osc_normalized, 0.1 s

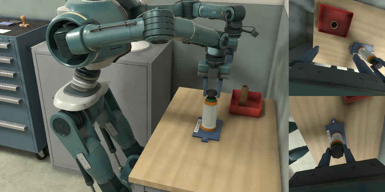R 488 -1 957, 0 1 -100, 100 2 0, 38. L 528 196 1009, 0 0 -100, 0 -100 0, 110. Base. Camera 587 -1078 1469, -29 85 -44, 95 32 0

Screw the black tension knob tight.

[-0.003, 0.000, 0.000, -0.006, -0.002, 0.004, 0.10, 0.000, 0.000, 0.000, 0.000, 0.000, 0.000, -1.00, 0.000, 0.000, 0.000]
